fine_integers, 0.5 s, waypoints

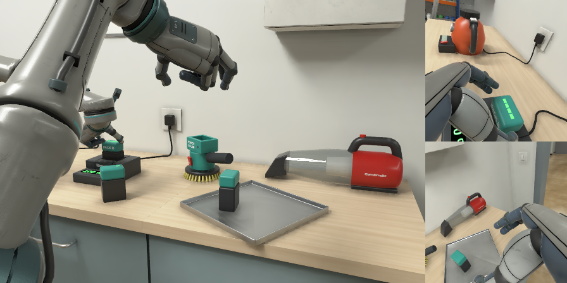R 385 -344 329, 56 47 -68, 64 -77 -1, 79, tips 15 1 122, 24 95 121, 6 95 123, -9 31 78, -18 32 70. L 589 192 121, 73 20 -65, 28 -96 1, 75, tips 15 -3 122, 23 -92 122, 6 -93 123, -8 -32 78, -18 -32 70. Camera -62 -728 359, 77 60 -22, 62 -79 0
38479,-34384,32921,-24945,-9001,-10807,7931,1540,57,12202,2362,9486,12148,642,9488,12292,-856,3100,7787,-1839,3208,6996,58859,19167,12056,-27363,-3907,-12544,7464,1526,-266,12195,2330,-9181,12215,624,-9280,12284,-827,-3160,7800,-1778,-3190,7015

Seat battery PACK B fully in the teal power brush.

38422,-34409,32936,-24938,-9000,-10817,7925,1543,39,12198,2358,9483,12150,639,9504,12292,-889,3067,7752,-1775,3243,6997,60492,19599,10235,-27376,-3864,-12579,7445,1511,-321,12195,2330,-9193,12220,629,-9214,12284,-831,-3150,7746,-1798,-3219,7094
